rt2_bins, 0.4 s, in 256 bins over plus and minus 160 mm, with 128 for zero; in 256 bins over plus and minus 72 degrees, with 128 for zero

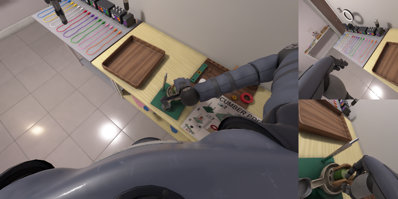R 392 -239 142, 7 -22 -97, 100 -5 8, 5, tips 15 32 125, 16 62 126, 6 43 72, -10 39 64, -21 38 57. L 560 170 524, 1 0 -100, -97 -26 0, 96, tips 15 12 123, 21 -106 124, 4 -106 125, -13 -107 122, -28 -104 102. Base. Head -12 66. Camera 108 -12 754, 40 -8 -91, -21 -98 0

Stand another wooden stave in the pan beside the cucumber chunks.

0 128 128 133 128 128 128 240 128 128 128 128 128 128 128 128 129 128 129 129 128 128 129 128 128 128 128 128 128 0 128 128 128 128 128 128 128 128 128 128 128 128 128 128 128 128 128 128 128 128
